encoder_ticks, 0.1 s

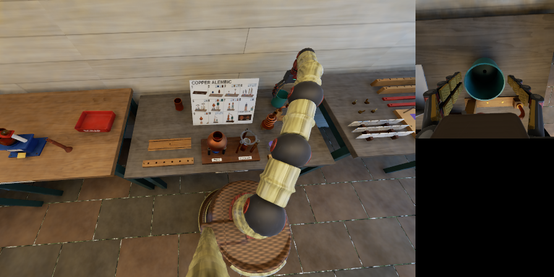R joints 28 62 9 36 0 72 -28, 769 -394 103, 0 0 -100, 0 -100 0, 106. Torso joints 120. Base. Camera 45 182 873, 46 -3 -89, -6 -100 0
2369,2756,2148,2459,2052,2872,1725,106,120,0,0,2048

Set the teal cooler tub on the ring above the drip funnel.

2368,2763,2155,2461,2052,2854,1725,106,120,0,0,2048
